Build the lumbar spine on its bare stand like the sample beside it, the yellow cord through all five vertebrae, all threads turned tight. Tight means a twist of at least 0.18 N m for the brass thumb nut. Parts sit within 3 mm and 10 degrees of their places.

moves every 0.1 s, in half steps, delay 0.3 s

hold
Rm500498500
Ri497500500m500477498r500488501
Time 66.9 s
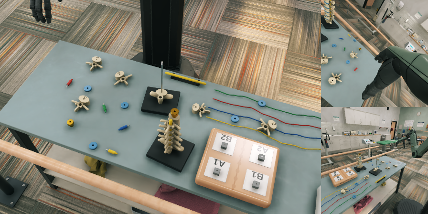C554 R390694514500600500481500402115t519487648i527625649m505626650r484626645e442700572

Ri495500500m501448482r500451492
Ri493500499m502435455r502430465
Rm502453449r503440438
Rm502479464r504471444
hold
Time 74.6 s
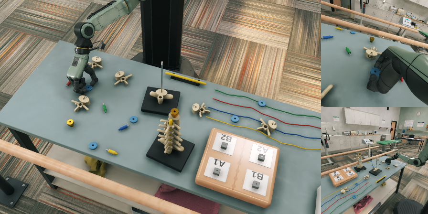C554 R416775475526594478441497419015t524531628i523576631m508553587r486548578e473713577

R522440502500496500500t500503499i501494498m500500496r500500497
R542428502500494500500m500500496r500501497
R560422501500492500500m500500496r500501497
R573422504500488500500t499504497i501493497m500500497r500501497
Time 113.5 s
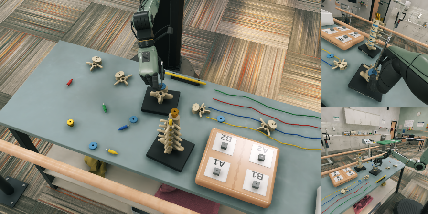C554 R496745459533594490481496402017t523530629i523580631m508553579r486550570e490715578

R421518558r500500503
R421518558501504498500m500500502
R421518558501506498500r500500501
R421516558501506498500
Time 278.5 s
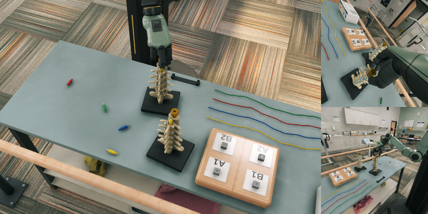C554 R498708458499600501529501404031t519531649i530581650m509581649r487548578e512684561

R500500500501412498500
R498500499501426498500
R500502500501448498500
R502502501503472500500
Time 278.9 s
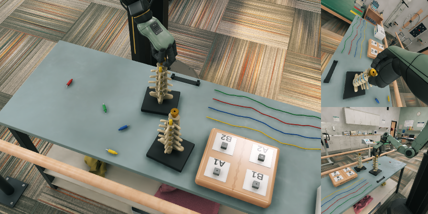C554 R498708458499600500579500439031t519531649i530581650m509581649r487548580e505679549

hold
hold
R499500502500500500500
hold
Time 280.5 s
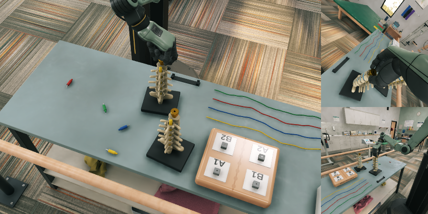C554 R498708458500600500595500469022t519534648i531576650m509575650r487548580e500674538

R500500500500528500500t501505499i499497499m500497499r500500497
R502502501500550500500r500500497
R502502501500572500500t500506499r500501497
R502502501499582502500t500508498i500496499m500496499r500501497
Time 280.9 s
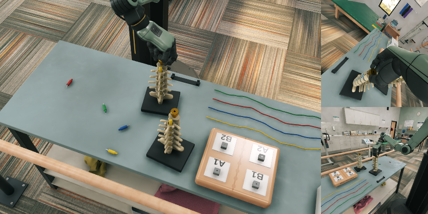C554 R498708458500600501593500463020t519536648i531577650m508575649r487548575e501675539

R502502501499582502500t501509498r500501497
R500500500499580502500t501510498i499495499m500495499r500501497
R501502498499576502500
R501502498499572502500i499495499r500501498
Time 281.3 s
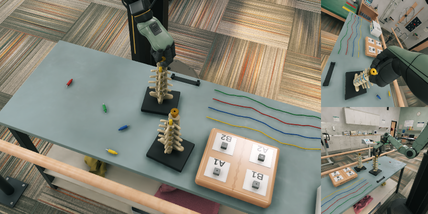C554 R498708458500600501561501420019t519536648i531576649m508574649r487549571e506680551

R500500500499570502500r500502499
R500502500499568502500
R501502498499566502500
R501500498500566500500
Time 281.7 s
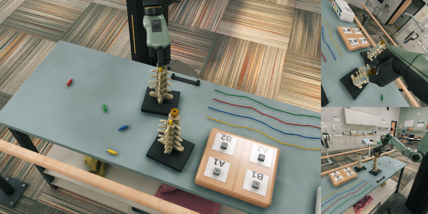C554 R498708458500600501508501400019t519536649i530575650m508574650r487550568e513684562

R501502498500566500500
R500502497502568501500
R500502497502572501500
R500502497502576501500
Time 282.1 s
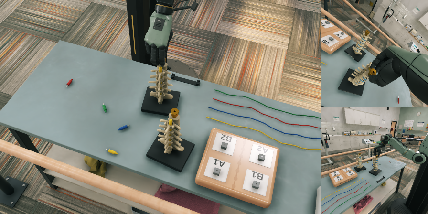C554 R498708458501600500458500409019t519536649i530575650m508574650r487552568e517685566

R500502497502578501500t502512497
R500502497502582501500
R500502497502586501500
R498500499502568501500
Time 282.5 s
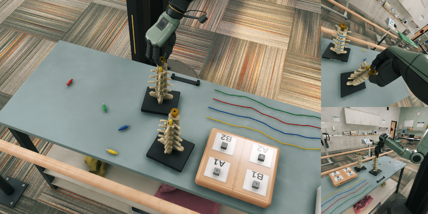C554 R498708458500600500416500445019t518536649i530575649m508573650r487552568e519684560

R498500499502532501500
R498500499503508500500
hold
hold
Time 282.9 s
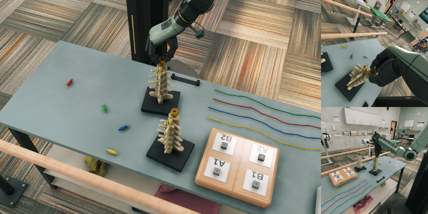C554 R498708458499600499400499496019t518536649i530575649m508573650r487552568e522680546

R497498498501486498500t501506498i500498499m500498499
R497496498501468498500t499500500i500500501m500500501
R497496500500444500500t499500500i500501500m500501500
R499498502500422500500t499500500m500501500
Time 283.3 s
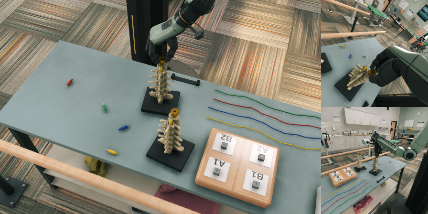C554 R498708458500600500400500496019t518536649i530575650m508573650r487552568e522679545

R500498503500416500500i500502499m500501499
R499500502500420500500t500500499i500502500m500502500
R500502500500424500500t500496499i500505500m500506499r500500501
R500502500501426498500t501496499m500507500r500498505
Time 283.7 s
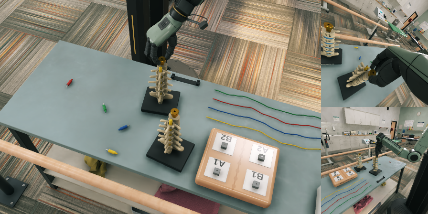C554 R498708458500600501413500451022t518533649i530575649m508574650r487552568e521682554

R500500500500428497500t501497500m500505500r500497508
R500500500498430499500t501500501r500497508
R500500500498432499500i500501501r500499506
R500500500501432498500r500500504
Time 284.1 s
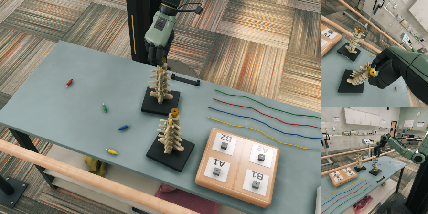C554 R498708458500600501453501412031t518530648i530580649m508581649r487551571e518684564

R500500500501430498500
R500500500500428497500
R499502502500424497500
R497500500500420500500
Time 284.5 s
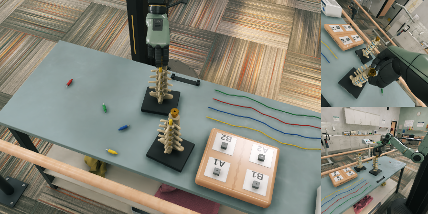C554 R498707458499600501503501400032t519530649i531581650m508581650r487549579e515684564

R498500499501418498500
R500500500501416498500
R500500500501412498500
R500500500501424498500
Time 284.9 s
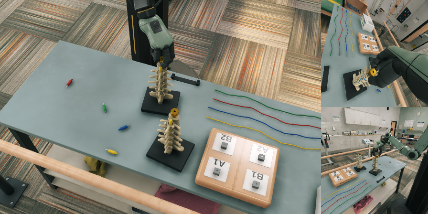C554 R498708458499600500558501419032t519530649i530581650m508581650r487549579e509682555

R500500500501448498500
R502502501503472500500
R502500501
hold
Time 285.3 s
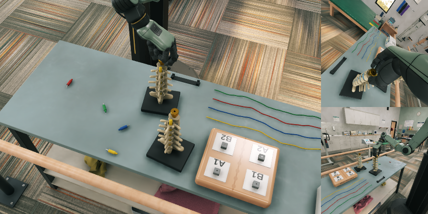C554 R498708458500600499594500465032t519530649i530581650m508581650r487549579e501676541

R500500500500500500500
hold
R500500500t500502499i500498499
Rt500506499i500494499m500496500
Rt500506500i500494500
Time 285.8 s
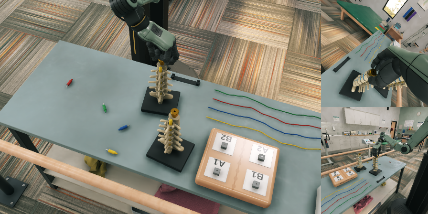C554 R498708458500600500596500473032t519530649i530581650m508581650r487549579e500674537

Rm500495500
Rt500503500i500496500m500495500
Rt500498500i500500499m500495500
Rt501503499i500498499m500499499
Rt501508498i500496499m500499499r500500498
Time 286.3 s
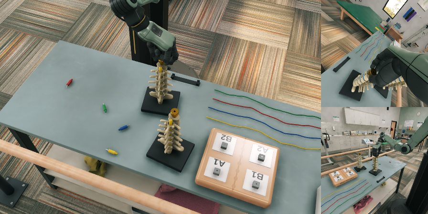C554 R498708458500600500596500472022t519535649i531576650m508578650r487549579e500674537

Rt501510498m500498499r500500496
R499500502500512500500i499496499m500497499
R500502500500526500500i499496499r500500497
R500502500500550500500i499495499r500500497
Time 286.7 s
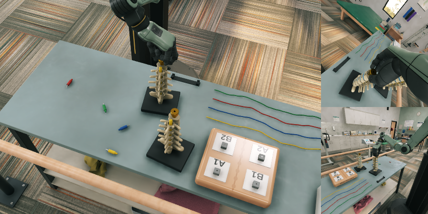C554 R498708458500600500596500472021t519536649i531575650m508576650r487549579e500674537

R500502500500574500500t501509498m499496498r500500497
R500502500499584502500t502510497i499494498m499495498r500500497
R500502500499584502500r500501497
R501502498499582502500t502510497m500496499r500501497
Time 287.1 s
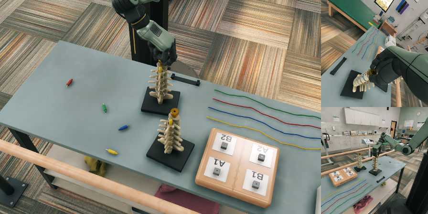C554 R498708458500600501588500453019t519537648i531575650m508576650r487549574e502676542

R501502498499578502500r500501497
R500500500499574502500m500498499
R500500500499570502500r500501498
R500500497499568502500
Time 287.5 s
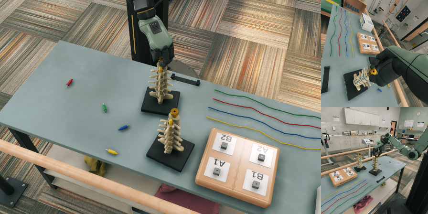C554 R498708458500600501543501410018t519537648i531574650m508574649r487550570e510682557

R500500497499568502500
R498500499499566502500
R498500499500566500500
R498500499502568501500
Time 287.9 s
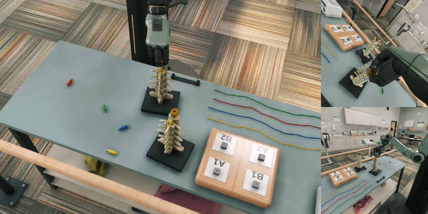C554 R498708458500600501490501400018t519537648i531574649m508575649r487551568e515685565

R497500498502570501500
R497500498502574501500
R498502499502578501500
R498502499502580501500
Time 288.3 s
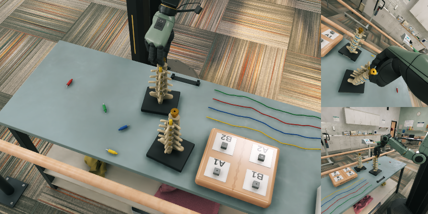C554 R498708458500600500443500418018t519537648i531574649m508574649r487551568e518685565

R497500498502584501500
R497500498502574501500
R497500500503540500500
R497500500
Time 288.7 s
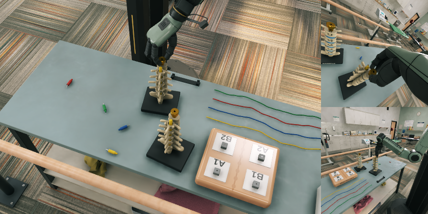C554 R498708458500600500407500463018t519537648i531574649m508574649r487551568e521682554

hold
hold
R497498500501486498500t502507499i499497500m500499500
R497494500501470498500t500501500i500499500m500499500
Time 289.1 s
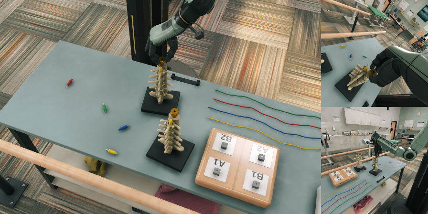C554 R498708458500600500400500496018t518537648i531573649m507574649r487551568e522679545

R497494500500446500500t499500500i500501500m500501500
R499498502500424500500t499500499
R499500502501418498500i500502500m500502500
R499500502501420498500t499501499i500502500
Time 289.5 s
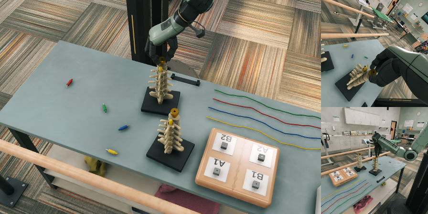C554 R498708458500600500401500486020t519535649i531573650m507574649r487551568e522680547

R499500502500422500500t499498500i500504500m500504500
R500502500500426500500m500503500
R500502500498430499500
R502500501500430497500t501499500i500502500m500501500r500499504
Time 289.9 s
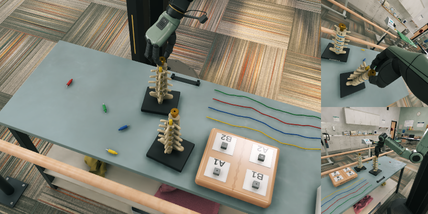C554 R498707458500600501424500434023t518534648i531575650m507576649r487551568e519684560

R502500501501430498500i500502500m500502500r500498507
R500500500500432500500i500502500m501502501r500498509
R498500499498430499500t501500500i500502500r500499507
R500500500500428497500r500500505
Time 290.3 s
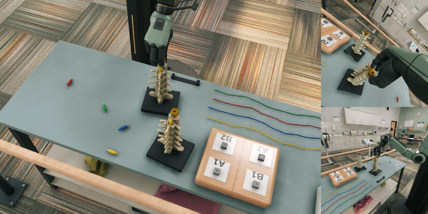C554 R498708458500600501469501405028t517531648i531579649m507579649r487551568e517685565

R499500502501426498500r500500503
R498498499501422498500
R500498500501420498500
R500500500501416498500
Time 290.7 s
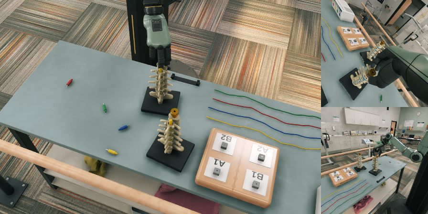C554 R498708458499600501522501402031t519531648i531581649m508581650r487549578e512684561

R500500500501412498500
R498500499501426498500
R500502500501448498500
R502502501501470498500
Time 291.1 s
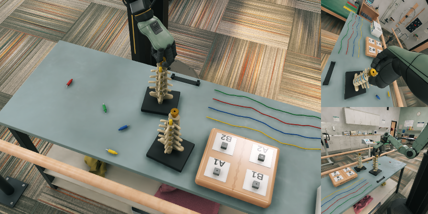C554 R498708458499600500574501432031t519531648i531581650m508581650r487549579e505679549

hold
hold
hold
Ri500501500m500499500
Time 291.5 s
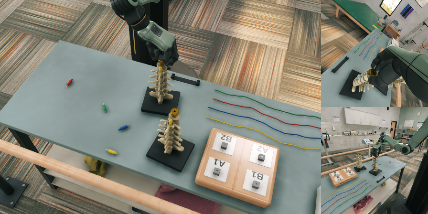C554 R498708458500600500595500468031t519531648i531581650m508581650r487549579e500674539

Rt501504500i500497500m500496500
Rm500495500
Rt500504500i500496500m500495500
Rt500503500i500496500m500495500
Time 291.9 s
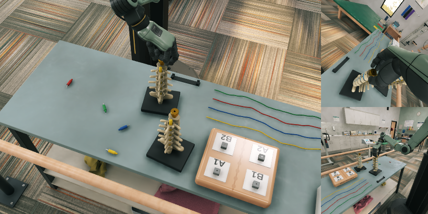C554 R498708458500600500595500469031t519531648i531582650m508581650r487549579e500674538

Rt500499500i500496500m500498500
Ri500496500m500500499
Ri500496500
Rt500502500i499500500m500498499
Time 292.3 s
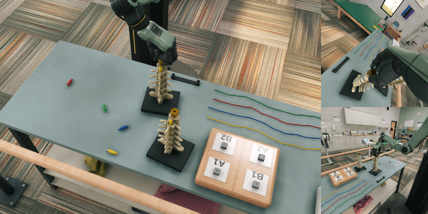C554 R498708458500600500595500469022t519535649i531577650m509576650r487549579e500674538

Rt501507499i499499499m499495499r500500499
Rt501508498i499498499r500500496
R499500502500510500500
R500502500500526500500m500495498r500500496
R500502500500550500500i499497499r500500497
R499500502500572500500t500507498r500500497
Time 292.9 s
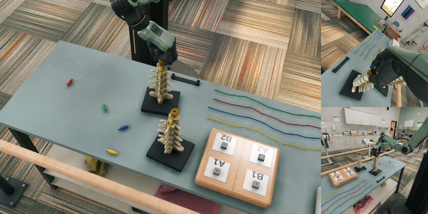C554 R498708458500600500595500469020t520535648i531575649m508575650r487549578e500674538

R499500502499582502500t500508498i499496499m500495498r500500497
R500502500499584502500t500509498m500494498r500501497
R500500500499580502500i500495499r500501497
R500500500499576502500r500501497
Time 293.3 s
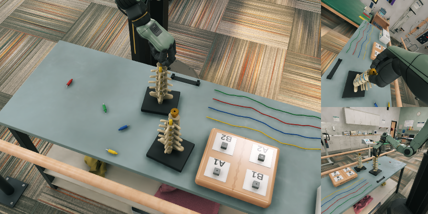C554 R498708458500600501578500437020t520536648i530575649m508575650r487549573e504679547

R500500500499572502500
R500500500500568500500r500501498
R500500500500568500500
R498500499499568502500
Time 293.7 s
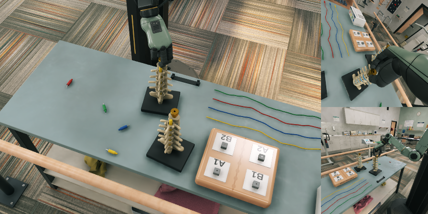C554 R498708458500600501527501404019t519536648i531574650m508575650r487550570e512683560

R498500499499566502500
R500500500500566500500
R500502500502568501500
R498502499502572501500
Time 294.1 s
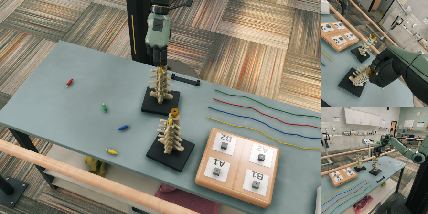C554 R498708458500600501475501403019t518536648i531574649m508574649r487551568e516685566

R498500499502576501500t504510498r499501500
R500500500502580501500
R498500499502582501500
R498500499500584500500
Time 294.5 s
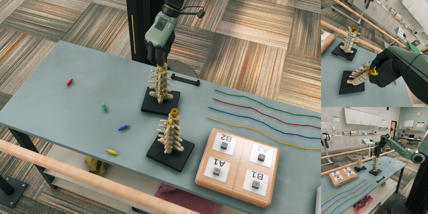C554 R498708458500600500430500428018t517536648i531574649m508573649r487551568e519684562

R498500499500568500500
R500500497502534501500
R500500497t507510498
hold
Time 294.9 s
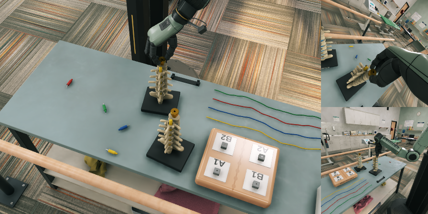C554 R498708458500600500402500482018t516536648i531574650m508572649r486552568e522681549

hold
R500498497501486498500t504505499i499498499m500499499
R500494497501468498500t499500500i500499500m500501500
R500496497501444498500t499499500i500500499
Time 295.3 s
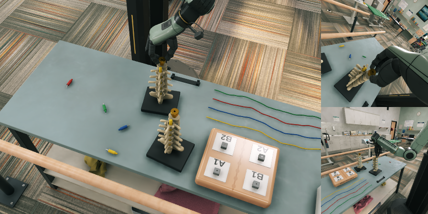C554 R498708459499600500400499497017t516536648i531574650m508572649r486552568e522679545

R498498499500424497500i500501500m500501500
R499498502498418499500t500500499m500501500
R499500502498420499500t500500499i500502501m500501500
R500500500500424500500t500496500i500505500m500505500r500500501
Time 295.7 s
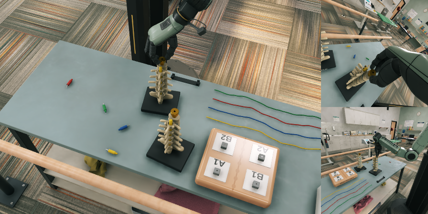C554 R498708458500600501404500473020t515534648i531574650m508573649r486552568e521681550

R500502500500428500500t502495500i500505500m500508500r500498505
R500502500498430499500t503497501m500506501r501497508
R499500502498432499500t503500501r501497508
R499500502498432499500i500501500r500499506
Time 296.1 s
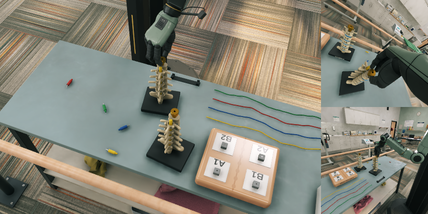C554 R498707458500600501436501423024t516533648i531577650m508575649r486552568e518684562

R500502500500432497500t501501500r500500504
R500500500500432497500
R500500500501430498500
R500502500501426498500r500500501
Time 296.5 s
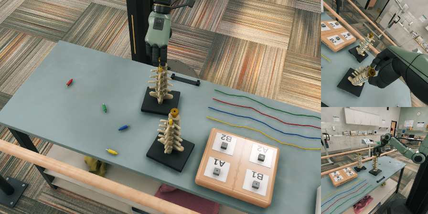C554 R498707458499600500483500401032t519530649i531581650m508581650r487548577e516685565

R498500499501424498500
R497500500501438498500
R499502502501456498500
R502502501501476498500
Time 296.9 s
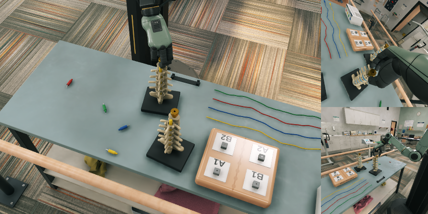C554 R498708458499600500536501407031t519531649i531581650m508581650r487549579e511683559

hold
R500500500500500500500
R500500500500500500500
hold
